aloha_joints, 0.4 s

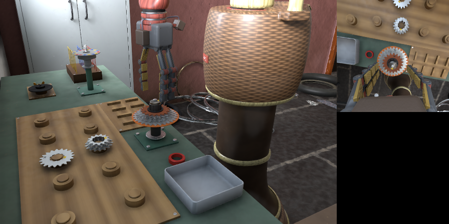R joints -39 25 39 89 0 26 11, 451 344 149, 0 0 -100, 48 -87 0, 88. Torso joints 393. Camera 554 1088 421, -17 -90 -41, -98 18 0
[-0.686, 0.443, 0.677, 1.557, -0.007, 0.459, 0.186, 0.67, 0.393]

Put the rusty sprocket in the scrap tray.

[-0.686, 0.499, 0.693, 1.524, -0.007, 0.421, 0.187, 0.67, 0.393]
